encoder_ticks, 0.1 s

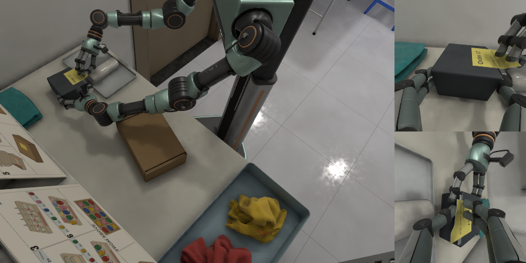R joints 29 -1 61 53 -69 -62, 650 -52 87, 35 76 -55, 43 39 81, 8, tips 0 -13 145, 12 12 147, -12 12 147. L joints 34 -4 38 77 -45 -7, 700 25 51, 59 -73 -34, -77 -63 0, 105, tips 0 70 143, 12 -52 148, -12 -53 148. Torso joints 761. Base. Camera 414 835 1080, -18 -49 -86, -98 15 12
2378,2036,2746,2650,1259,1342,8,0,-13,145,12,12,147,-12,12,147,2430,2003,2475,2925,1540,1969,105,0,70,143,12,-52,148,-12,-53,148,761,0,0,2048

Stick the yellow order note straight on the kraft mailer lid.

2381,2036,2740,2650,1261,1340,0,0,-8,145,12,7,147,-12,7,147,2435,2004,2464,2931,1559,1968,89,0,39,148,12,-39,148,-12,-40,148,761,0,0,2048
